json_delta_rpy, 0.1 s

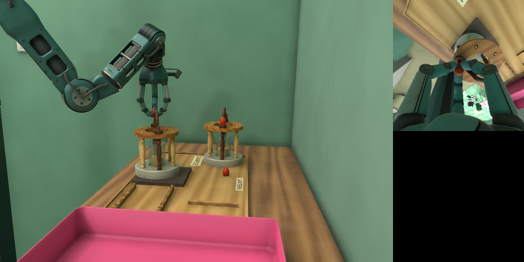R 321 355 207, 0 0 -100, 41 -91 0, 13, tips 0 -13 151, 13 7 151, -14 8 152. Base. Camera 849 -670 387, -34 92 -21, 94 35 1

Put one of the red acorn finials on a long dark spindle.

{"arm": {"position": {"x": -0.6, "y": -0.5, "z": -3.5}, "grip": 0.11}}
